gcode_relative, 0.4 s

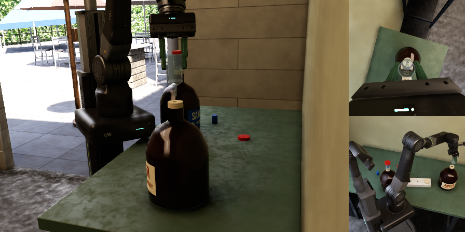R 622 -15 1098, 29 -14 -95, -43 -90 0, 39. Camera 1381 -406 1204, -86 44 -27, 46 89 -4

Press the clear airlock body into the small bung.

G91 G1 X0.3 Y1.2 Z-14.9 A0.5 B0.1 C0.0 S1.0
